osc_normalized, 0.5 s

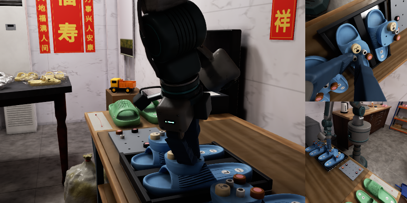R 498 265 98, 13 37 -92, 31 87 40, 10. Camera 489 -287 322, -11 97 -22, 99 11 0

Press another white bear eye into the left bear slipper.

[-0.004, 0.002, 0.002, 0.003, -0.003, -0.005, 0.45]
